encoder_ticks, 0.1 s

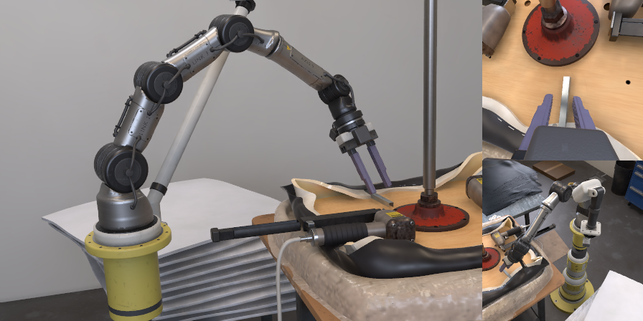R joints -60 31 24 71 -37 49 123, 374 422 62, 48 -9 -87, -58 -78 -24, 30. Camera 943 -994 529, -53 81 -25, 84 54 -6
1370,2398,2327,2858,1625,2609,3450,30

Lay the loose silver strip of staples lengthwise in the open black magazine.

1372,2406,2337,2857,1614,2592,3463,30
